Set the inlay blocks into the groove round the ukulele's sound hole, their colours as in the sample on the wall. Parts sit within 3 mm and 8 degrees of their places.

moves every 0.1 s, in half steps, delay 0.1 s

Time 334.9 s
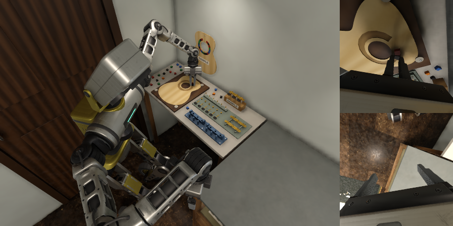C549 R509685315500600500531500595110e453642272 L519733506496595469600501491013e468635510

hold
hold
L502506500500500490500
L502500500498500482500
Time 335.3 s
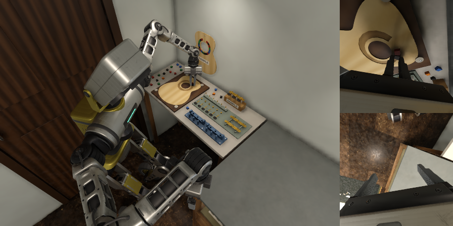C549 R509685315500600500531500595110e453642272 L519733506498595469600499491013e468635510

L504502498
L502504498500500496500
L500504500
L496506500
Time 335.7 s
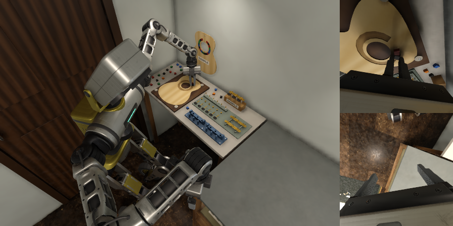C549 R509685315500600500531500595110e453642272 L520733506504595469599493491013e466633510

L494506500
L492506500
L492506500500500504500
L494506500502500508500
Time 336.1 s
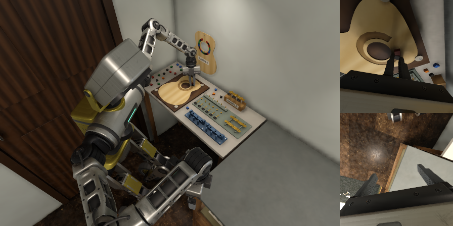C549 R510685315500600500531500595110e453642272 L519734506504595468599493491013e465633510

L498506500502500512500
L502508500502500516500
L502508500
L502508500500500504500
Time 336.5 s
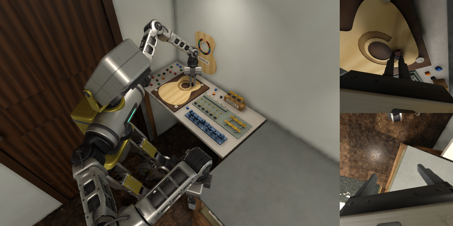C549 R510685315500600500531500595110e453642272 L519734506496595469600502491013e469635510

hold
hold
L500504500500500500512
L500500500
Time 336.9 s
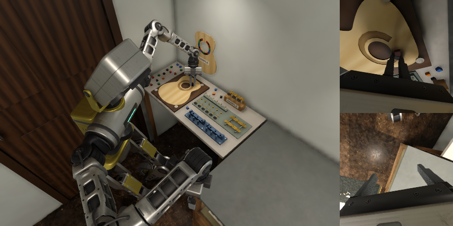C549 R509685315500600500531500595110e453642272 L519734506496595469600502491025e469635510

hold
hold
hold
hold
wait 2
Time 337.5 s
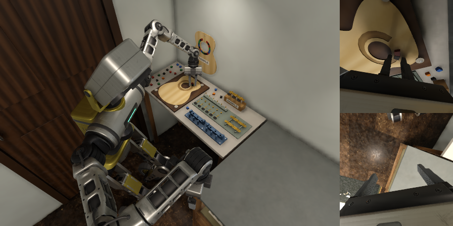C549 R510685315500600500531500595110e453642272 L519734506496595469600502491025e469635510

L500486500
L498474502500502500500
L490474508502508496500
L480480517504518494500
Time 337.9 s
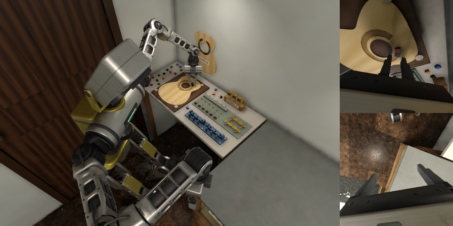C549 R510685315500600500531500595110e453642272 L519730507496595470599501489025e467632509

L463486535508536488500
L449490553510552484500
L440494562512564482500
L438496568514568482500
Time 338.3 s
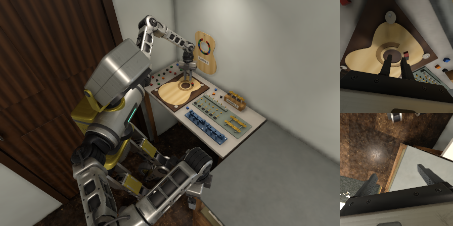C549 R510685315500600500531500595110e453642272 L509728517497598478589493455025e460627508

L438500572516570486500
L440506574516572488500
L442510575516572490500e456510505
L446512575516570490500
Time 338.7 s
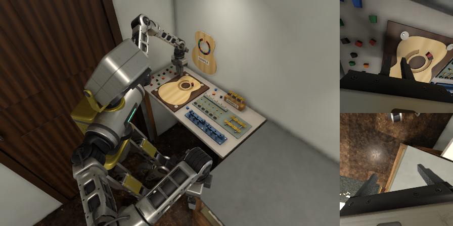C549 R510685315500600500531500595110e453642272 L496729533498600491554493416025e450627509

L456516565514558494500
L471518551510544498500
L487518534506528500500
L497516522504516500500
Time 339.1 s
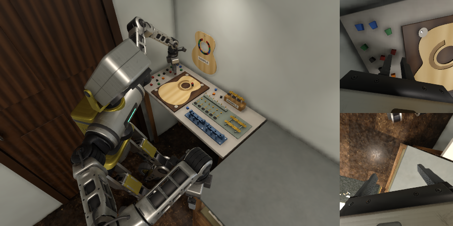C549 R510685315500600500531500595110e453642272 L489732544500600499522499403025e447631510

L502510510
hold
L500500500
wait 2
L500512500
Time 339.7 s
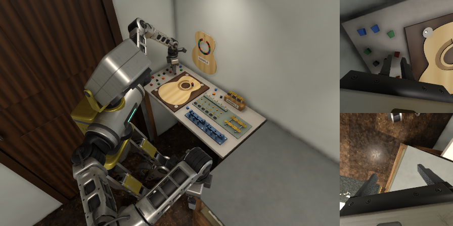C549 R510685315500600500531500595110e453642272 L489733545499600500520500402025e447632511

L502524500
L502524500
L500518502
L500510500
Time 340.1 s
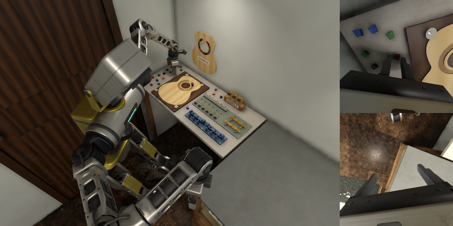C549 R510685315500600500531500595110e453642272 L489738546500600500520500402025e449634511

L500506500
L500502500
hold
L500500500500500500475
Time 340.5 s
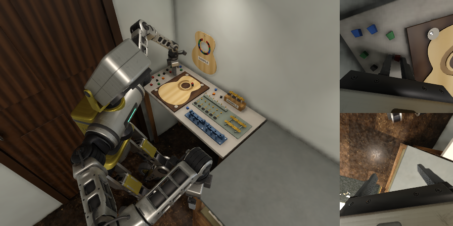C549 R510685315500600500531500595110e453642272 L490739546500600500520500402025e449635512

hold
hold
hold
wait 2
L500486500
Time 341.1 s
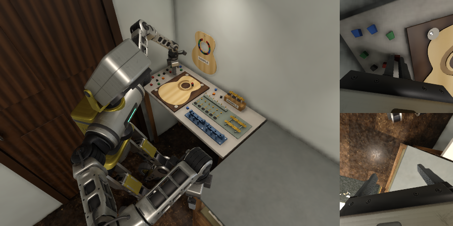C549 R510685315500600500531500595110e453642272 L489739546499600500520500402013e449635512

L502474498500498498500
L508470486500492498500
L519474470500482498500
L537478445498464498500
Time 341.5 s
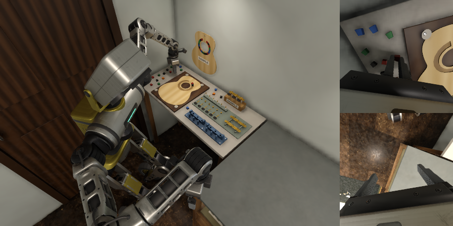C549 R510685315500600500531500595110e453642272 L491733543501600500526500403013e448630510

L556478423496448496500
L566480406496438496500e530468485
L569486400496434496500
L571492398494432496500
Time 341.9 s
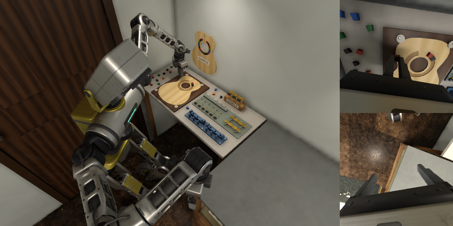C549 R510685315500600500531500595110e453642272 L505729524504600499564497423013e455623507

L569496400492432496500
L556502415494444496500
L542510437494458498500
L527516461496472498500
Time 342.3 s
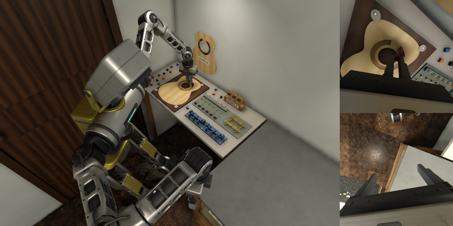C549 R510685315500600500531500595110e453642272 L516729506507600497589493455013e466620503

L515518480498484498500
L506510492
hold
hold
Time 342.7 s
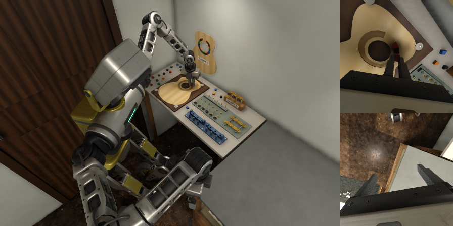C549 R510685315500600500531500595110e453642272 L519732503508600497592491461013e469621503

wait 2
L500510500
L502518500
L502518502
L500512502
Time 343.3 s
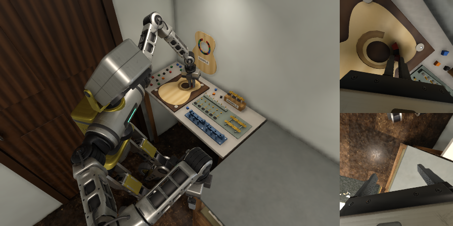C549 R510685315500600500531500595110e453642272 L519734503508600496592491461013e470623504

L498506502
L496504502
L494504504500500504500
L494504504502500508500
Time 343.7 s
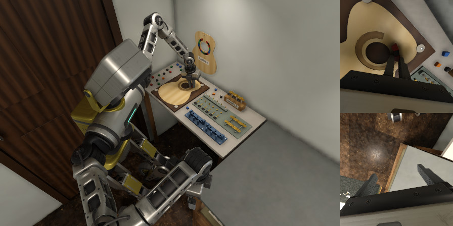C549 R510685315500600500531500595110e453642272 L518735503508600497592492461013e470623504

L498506502506500510500
L502506500506500512500
L502506500504500508500
hold
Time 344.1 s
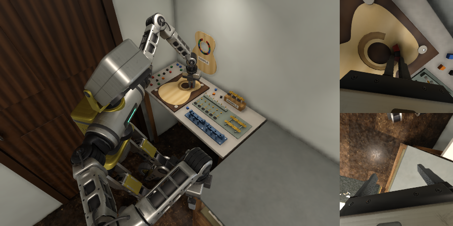C549 R510685315500600500531500595110e453642272 L518735504500600500592500461013e473624503

L502506500500500500500
hold
hold
L502502500500500500512
L500500500
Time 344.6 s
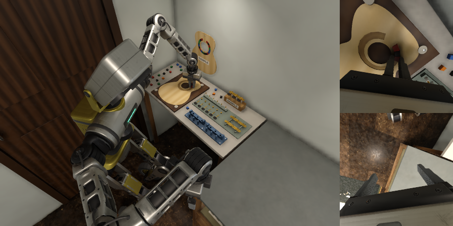C549 R509685315500600500531500595110e453642272 L518735504500600500592500461014e474624503

hold
hold
hold
hold
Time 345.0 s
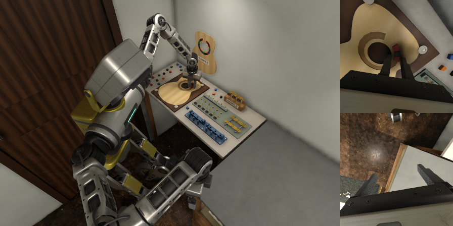C549 R510685315500600500531500595110e453642272 L518735504500600500592501461025e474624503

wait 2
L500486500
L500474502
L496472512500492498500
L491480526500480498500
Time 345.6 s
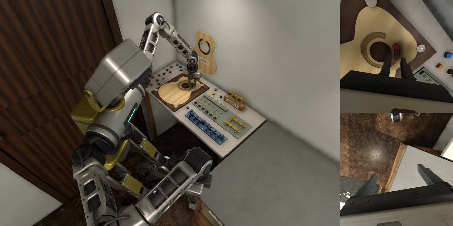C549 R510685315500600500531500595110e453642272 L518731505500600500593500463025e471621502

L483484552502460498500
L476486573504442498500
L472490587504432496500
L470494593502428494500
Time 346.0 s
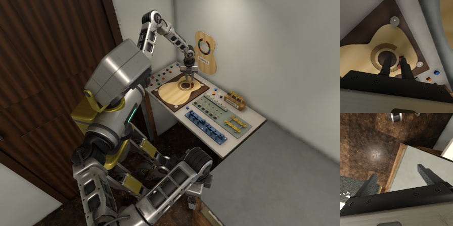C549 R510685315500600500531500595110e453642272 L513728519502600503600498500025e468619502

L468498595502428494500
L468502595502428494500
L470508595502428494500
L470512591502430492500e494530518
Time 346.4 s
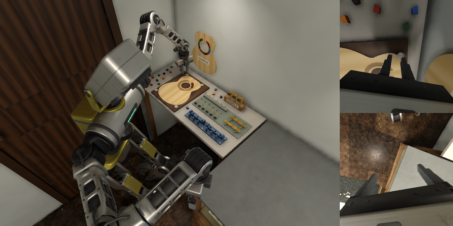C549 R510685315500600500531500595110e453642272 L507728539504600505585493552025e466622504

L474514577502440494500e496530518
L481516558502454496500
L489518536502472496500
L495518520500486498500
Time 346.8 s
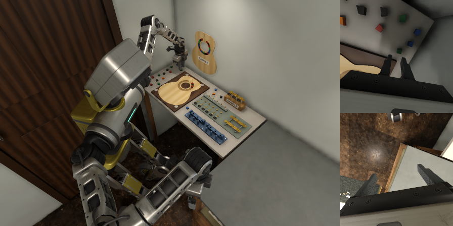C549 R510685315500600500531500595110e453642272 L502732552506599508562490578025e465628508

L500512508
hold
L500500500
hold
hold
